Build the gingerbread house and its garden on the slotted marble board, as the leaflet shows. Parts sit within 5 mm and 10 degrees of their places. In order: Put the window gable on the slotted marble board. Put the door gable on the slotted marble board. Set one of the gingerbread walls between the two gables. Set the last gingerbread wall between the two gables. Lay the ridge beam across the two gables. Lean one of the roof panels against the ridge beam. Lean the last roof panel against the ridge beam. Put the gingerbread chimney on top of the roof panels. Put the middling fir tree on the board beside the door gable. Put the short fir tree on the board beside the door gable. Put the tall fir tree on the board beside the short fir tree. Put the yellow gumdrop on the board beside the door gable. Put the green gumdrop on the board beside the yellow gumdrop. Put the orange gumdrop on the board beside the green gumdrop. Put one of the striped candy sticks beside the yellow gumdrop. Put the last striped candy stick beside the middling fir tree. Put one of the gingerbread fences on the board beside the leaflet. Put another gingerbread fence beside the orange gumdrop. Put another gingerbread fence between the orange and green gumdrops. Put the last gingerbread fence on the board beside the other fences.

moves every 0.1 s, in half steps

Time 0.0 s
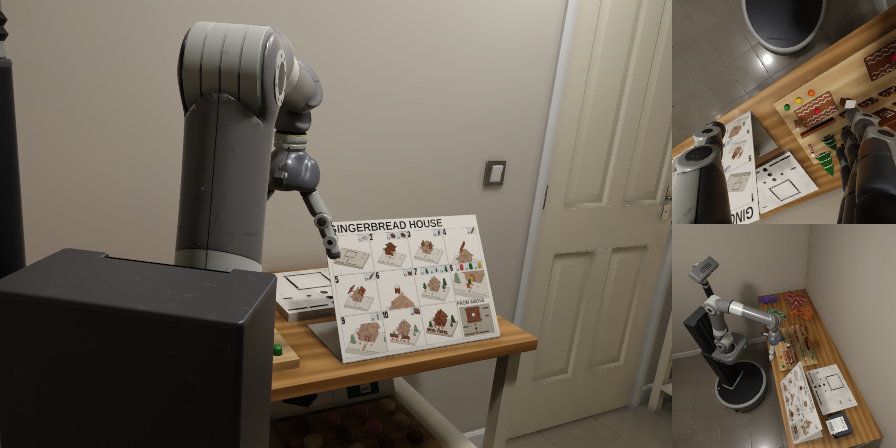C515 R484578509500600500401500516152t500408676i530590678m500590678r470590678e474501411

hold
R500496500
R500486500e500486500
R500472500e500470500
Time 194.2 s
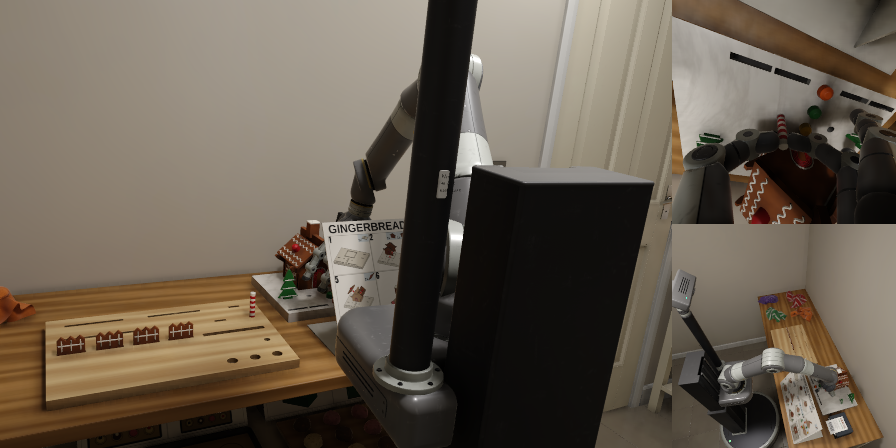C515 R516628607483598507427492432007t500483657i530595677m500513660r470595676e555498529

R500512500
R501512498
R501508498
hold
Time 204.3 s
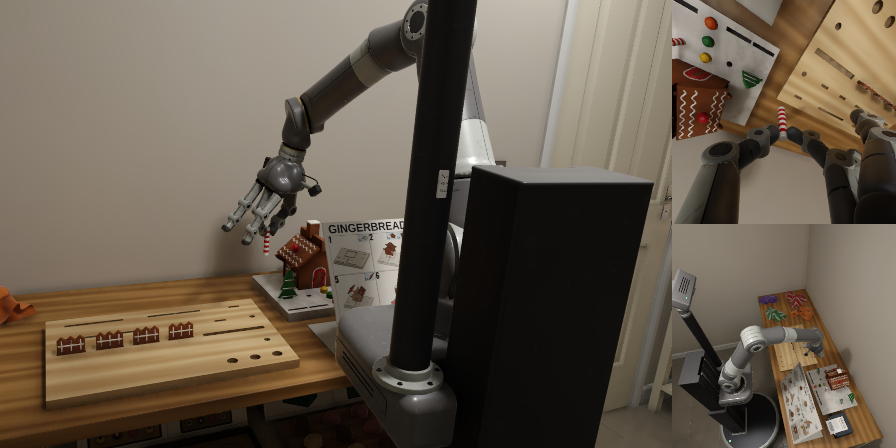C515 R470590581474596509439491421007t500482676i530595676m500513677r470602674e543480505

R546500572500512500500
R553512557502512501500
R562526542502512501500
R571538526500512500500
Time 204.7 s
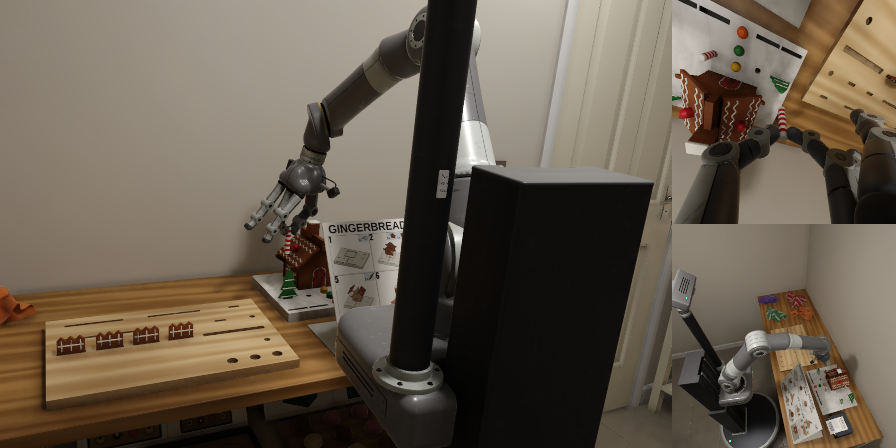C515 R482594592475596511433491427007t500482676i530595676m500513677r470602674e546482510

R569552517499510502500
R560566513499508502500
R544574509500506500500
R527578504
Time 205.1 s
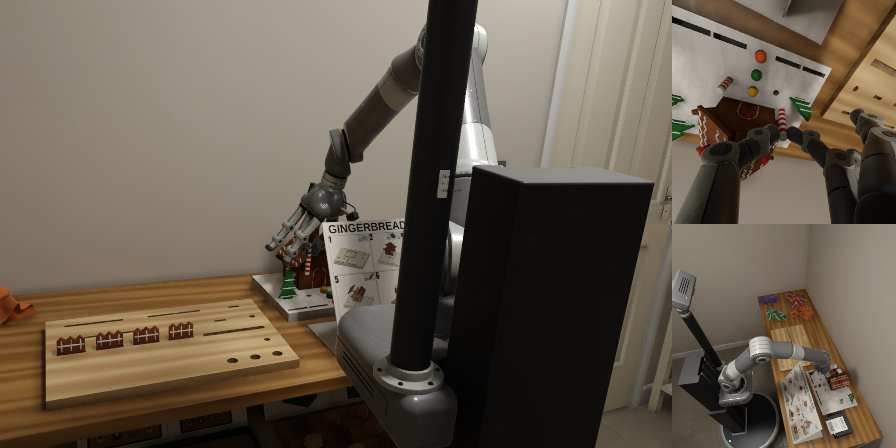C515 R494609595475596511429490431007t500482676i530595676m500513677r470602674e551486515

R513566501
R504548500
R503526499
R501510498
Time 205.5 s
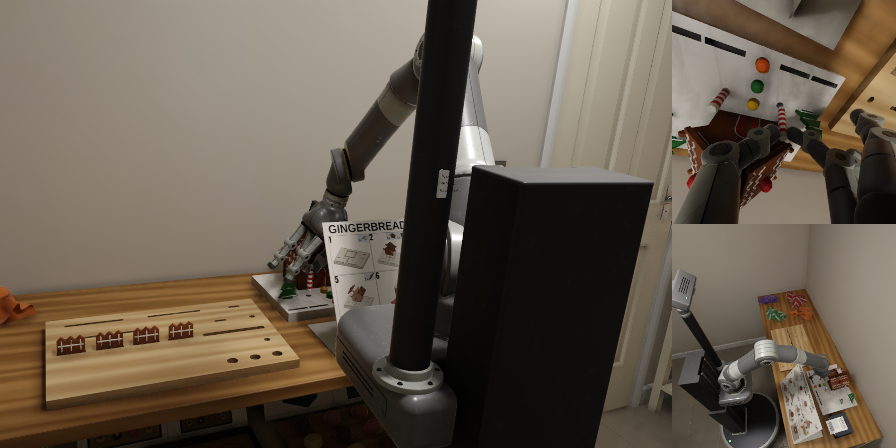C515 R495619595475596512429490431007t500482676i530595676m500513677r470602674e551490521

hold
hold
hold
R500502500503502499500
R500508500503502497500
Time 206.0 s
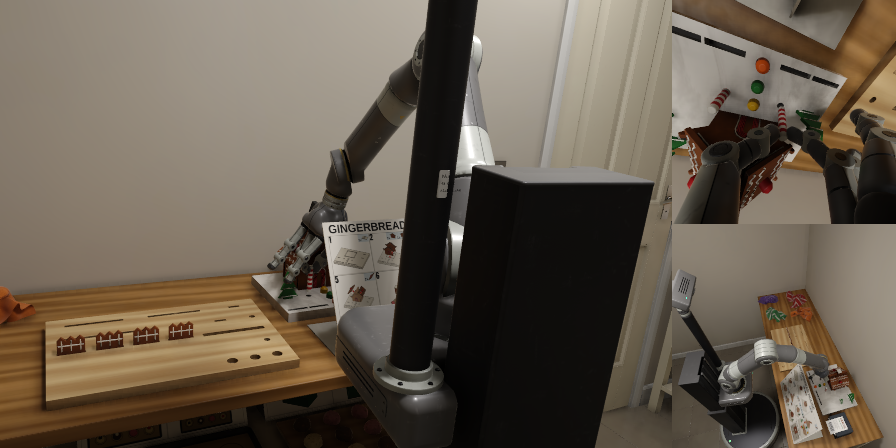C515 R495619595476596513428491431007t500482676i530595676m500513677r470602674e551489520

R498510499504502495500
R498510499
R500510500501500498500
R502510501
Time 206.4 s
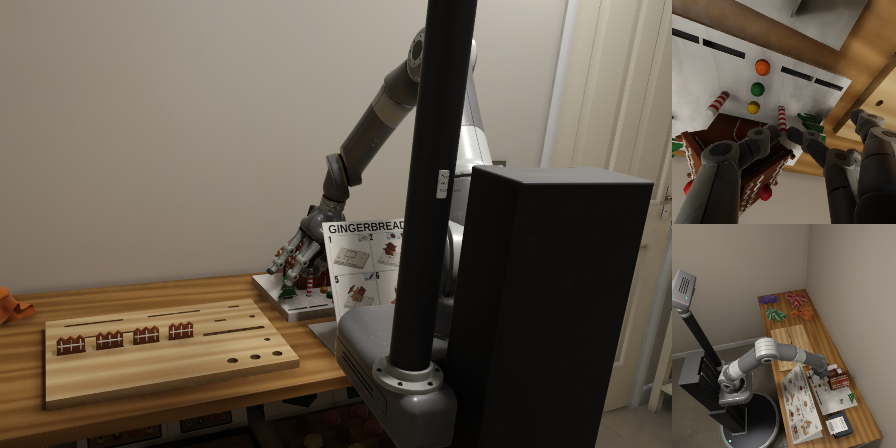C515 R495622595478596515427494431007t500482676i530595676m500513677r470602674e548490521

R500510500
R500510500
R500510500
R500510500
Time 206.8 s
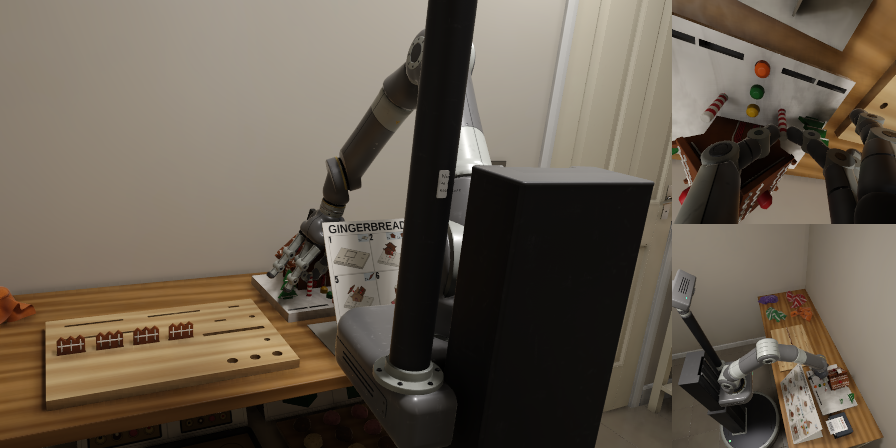C515 R495624595478596515427494431007t500482676i530595676m500513677r470602674e548491522

R500512500
R500510500
hold
hold
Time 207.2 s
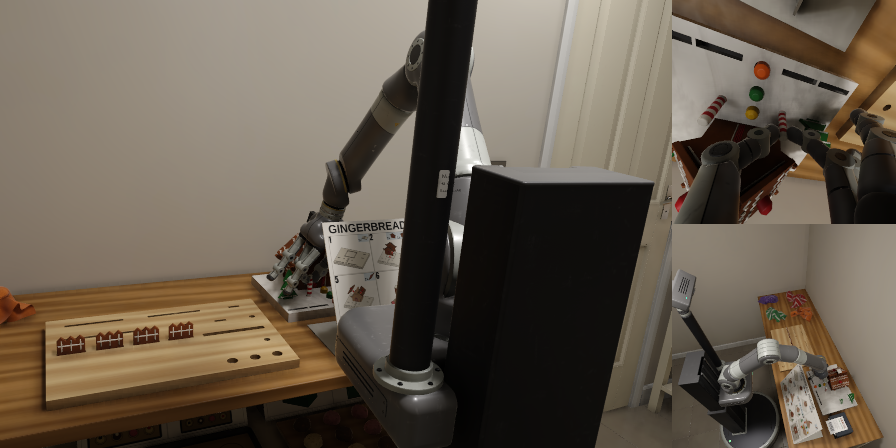C515 R495625595478596515427494431007t500482676i530595676m500513677r470602674e548492523

Rt500505498m500494498r500504498
Rt500501500m500499500r500501499
Rt500499500m500501500r500499500
Rt500497500m500502500r500499501
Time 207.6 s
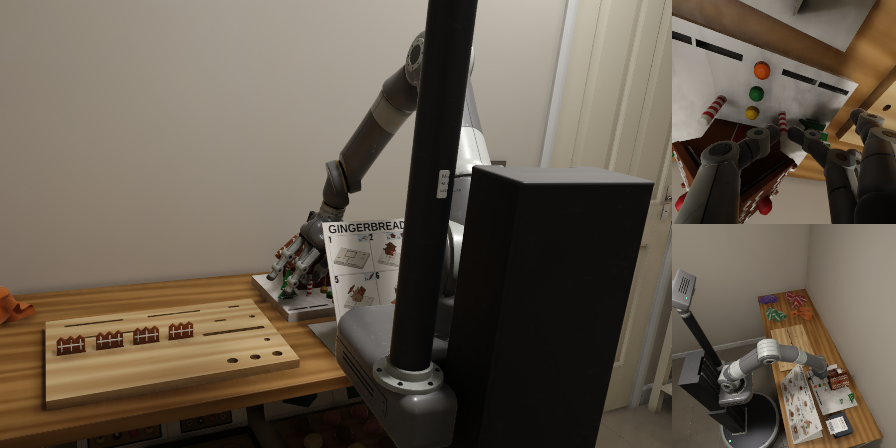C515 R495625595478596515427494431010t500481676i530595676m500514678r470602674e548492523

Rt500496500m500503500
Rt500495500i500504498m500506500r500503498
Ri500515492r500512492
Rt500498500i500517491m500504500r500516489
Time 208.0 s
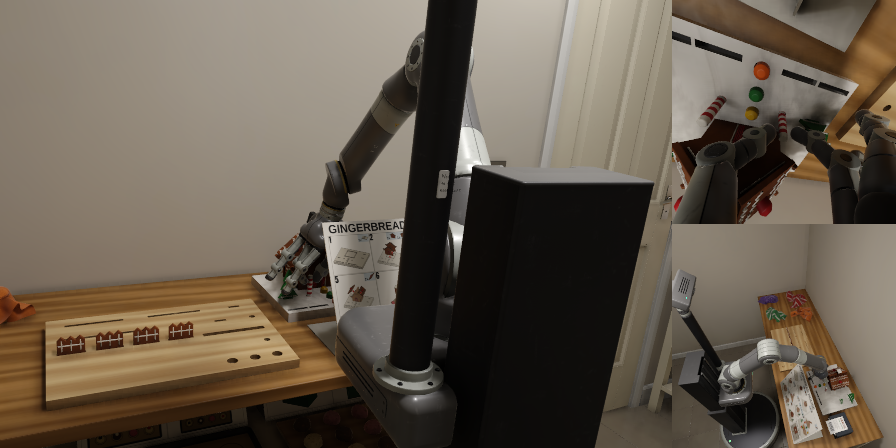C515 R495626595478596515427494431020t500477676i530604671m500520678r470609669e548492523

R500500500i500516490r500516488
Ri500514490r500508494
R500496500i500512491r500505495
R500480500r500505495
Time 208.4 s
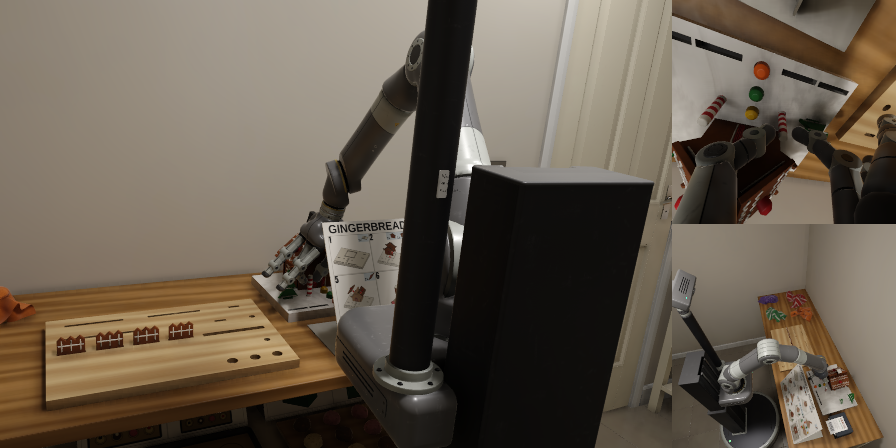C515 R495625595478596515427494431021t500477676i530620661m500521678r470620661e548492523

R498460499i500505496
R497442497
R494426495r500502499e499468460
R485418489e495466454
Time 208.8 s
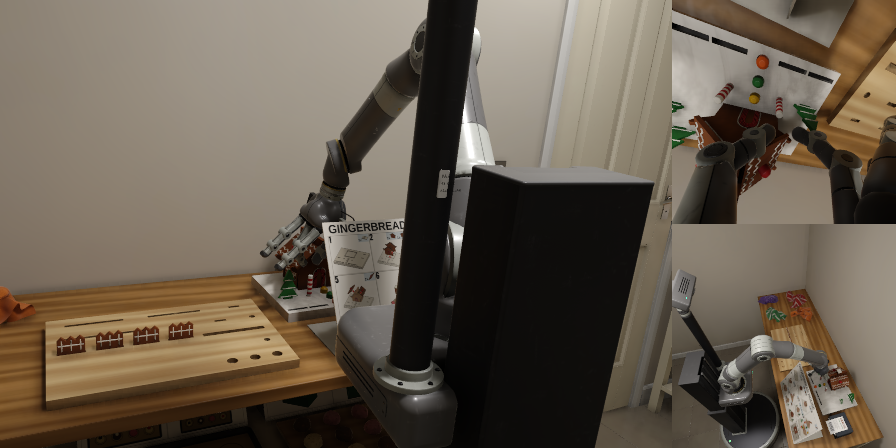C515 R494611594478596515427494431021t500477676i530625657m500521678r470625657e548486516

R476418480e493466453
R466426473
R460436468
R454452466
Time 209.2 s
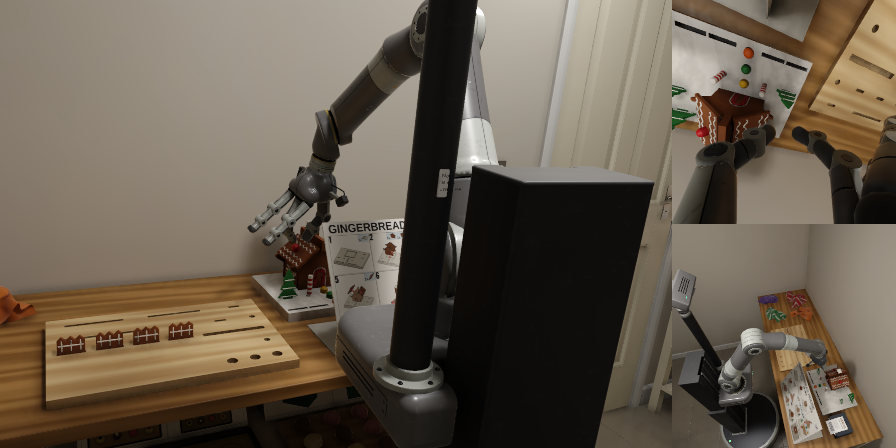C515 R486595588478596515427494431021t500477676i530625657m500521678r470625657e547479506

R456466466
R466478473
R479486484
R491494491
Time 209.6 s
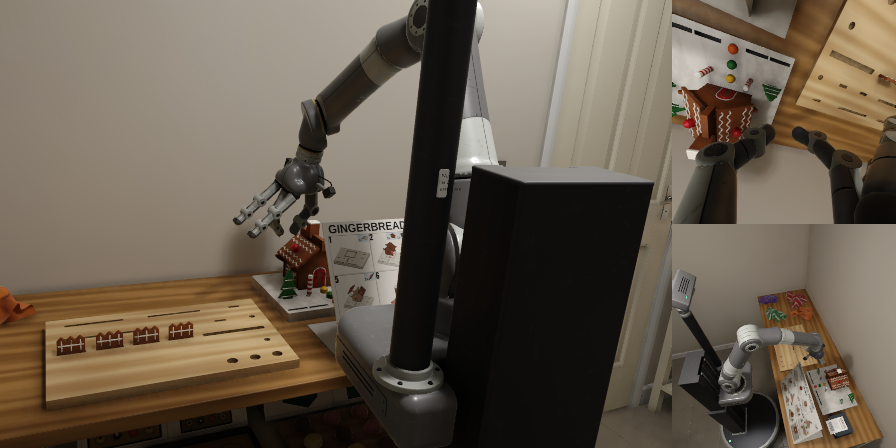C515 R480591582478596515427494431021t500477676i530625657m500521678r470625657e544477501

hold
R500500500
hold
Rt500498501i500499501m500502501r500499501
Rt500486505i500493505m500514504r500493505
Rt500463507i500483512m500534506r500482513
